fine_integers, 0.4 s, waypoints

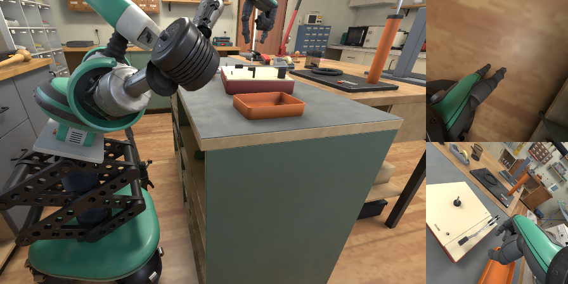R 563 -255 1036, -1 1 -100, 100 -2 -1, 22, tips 15 21 125, 15 72 126, 7 44 74, -10 40 66, -21 39 59. L 272 282 110, 56 -48 -68, 51 -45 74, 45, tips 69 -88 86, 34 -146 93, 4 -149 106, -22 -145 97, -35 -71 109. Base. Camera 163 -838 1057, 37 80 -47, 91 -41 1
56349,-25542,103641,-22317,-21903,-82,2174,1469,2147,12472,1508,7250,12597,663,4392,7447,-999,3977,6573,-2120,3928,5940,27199,28190,11019,21441,9752,4380,4506,6890,-8775,8649,3444,-14618,9308,436,-14945,10565,-2237,-14532,9694,-3462,-7142,10937,0,0,0

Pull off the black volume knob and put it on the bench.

56353,-25539,103648,-22316,-21904,-80,2123,1483,2146,12473,1502,7259,12595,661,4388,7451,-1005,3978,6583,-2067,3941,5943,27160,28168,11017,21442,9753,4378,4494,6894,-8782,8640,3385,-14644,9296,383,-14922,10638,-2262,-14792,9285,-3339,-6823,10868,-447,-827,3
